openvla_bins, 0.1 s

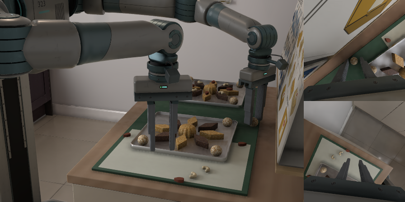R 24 103 962, 0 94 34, -100 3 -6, 35. L 321 54 1276, -1 94 34, -74 22 -63, 46. Base. Camera 518, 0 -94 -34

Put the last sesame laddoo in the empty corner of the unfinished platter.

128 128 128 128 128 128 69 128 129 128 128 128 128 85 128 128 128
